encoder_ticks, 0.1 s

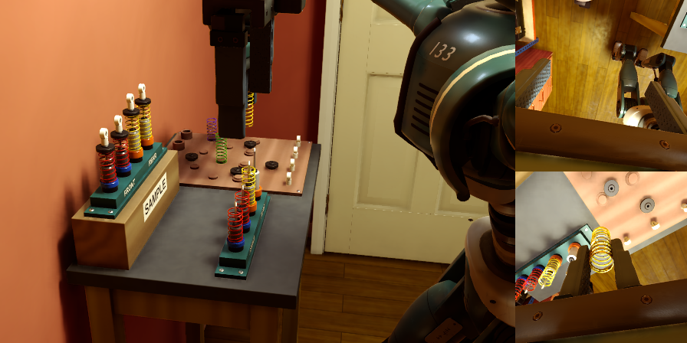R joints 115 50 -108 106 -75 87 -108, 442 -227 187, 1 -1 -100, -31 -95 1, 25. L joints 1 121 31 104 130 -108 29, 316 365 388, 0 0 -100, 0 -100 0, 110. Torso joints 405. Base. Camera 218 835 547, 17 -89 -43, -98 -19 1
3357,2616,815,3259,1195,3038,816,25,2061,3424,2397,3235,3526,816,2383,110,405,0,0,2048

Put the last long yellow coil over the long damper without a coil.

3371,2548,836,3292,1230,3029,912,21,2061,3424,2397,3235,3526,816,2383,110,405,0,0,2048
